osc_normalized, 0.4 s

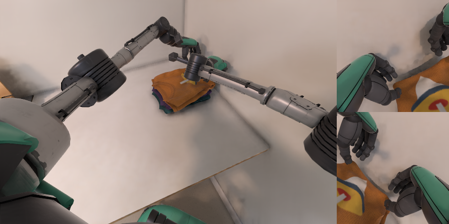R 656 97 104, 37 -5 -93, 89 -27 37, 22, tips 15 28 124, 21 65 125, 4 66 125, -12 66 122, -27 68 109. L 740 197 104, 9 -21 -97, -78 59 -20, 23, tips 15 -28 124, 21 -65 126, 4 -66 125, -13 -66 122, -27 -68 110. Base. Head 24 43. Camera 133 34 482, 57 30 -77, 40 -91 -5

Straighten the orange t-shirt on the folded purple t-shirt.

[-0.027, 0.023, 0.135, 0.013, 0.005, 0.000, 0.53, 0.000, 0.000, 0.000, 0.000, 0.000, 0.000, 0.000, 0.000, 0.000, 0.000, 0.000, 0.000, 0.000, 0.000, 0.000, -0.026, 0.027, 0.137, 0.015, 0.005, 0.001, 0.53, 0.000, 0.000, 0.000, 0.000, 0.000, 0.000, 0.000, 0.000, 0.000, 0.000, 0.000, 0.000, 0.000, 0.000, 0.000, 0.000, 0.000, 0.000, 0.000, 0.000]
